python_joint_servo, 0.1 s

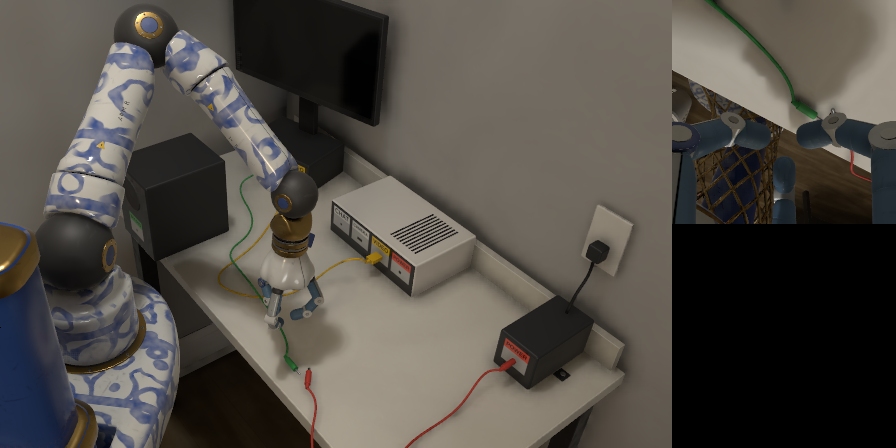R joints 3 49 -68 132 58 50 22, 206 -273 88, -10 6 -99, -69 -72 3, 24, tips 0 -20 133, 17 9 133, -17 10 133. Torso joints 528. Base. Camera -695 -415 1000, 79 5 -61, 10 -99 4
arm.servo_j([0.051, 0.854, -1.178, 2.307, 1.021, 0.865, 0.378])
arm.gripper.move(0.024)
arm.move_thumb(0.000, -0.020, 0.133)
arm.move_index(0.017, 0.009, 0.133)
arm.move_middle(-0.017, 0.010, 0.133)
torso.move(0.528)
base.move(0.000, 0.000, 0.000)

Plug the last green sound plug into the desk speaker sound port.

arm.servo_j([0.057, 0.867, -1.200, 2.313, 1.017, 0.874, 0.434])
arm.gripper.move(0.023)
arm.move_thumb(0.000, -0.020, 0.132)
